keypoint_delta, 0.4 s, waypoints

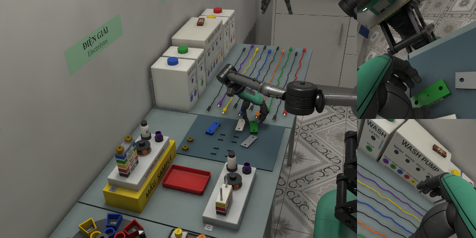R 389 590 1680, 0 100 0, -94 0 35, 96, tips 15 -12 123, 21 106 124, 4 106 125, -13 107 122, -28 104 102. L 228 881 1270, 1 100 -4, -99 1 15, 39, tips 15 -20 124, 21 -74 125, 4 -73 125, -12 -74 122, -27 -76 109. Base. Camera 929, -5 56 83, 100 8 0

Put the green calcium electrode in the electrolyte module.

R500500500 L499500488493500497501501494t500500500i500500500m500499500r500500500l500500500 B500500500
